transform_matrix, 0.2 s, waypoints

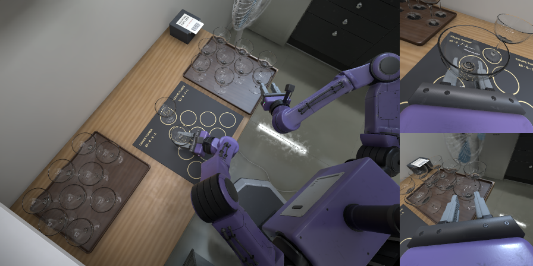R 507 -226 134, 75 -51 -43, -57 -82 0, 36. L 575 183 39, 77 49 -42, 54 -84 0, 36. Base. Camera 353 324 910, 21 -24 -95, -63 -77 6
right matrix: 0.350 -0.567 0.745 0.507 -0.243 -0.823 -0.513 -0.226 0.905 -0.002 -0.426 0.134; gripper: 0.036
left matrix: 0.354 0.537 0.766 0.575 0.224 -0.844 0.488 0.183 0.908 -0.001 -0.419 0.039; gripper: 0.036
base: 0.000 0.000 0.000

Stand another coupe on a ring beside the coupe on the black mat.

right matrix: 0.350 -0.567 0.746 0.507 -0.243 -0.823 -0.513 -0.226 0.905 -0.002 -0.426 0.134
left matrix: 0.354 0.537 0.766 0.575 0.225 -0.844 0.488 0.183 0.908 -0.001 -0.419 0.039; gripper: 0.002
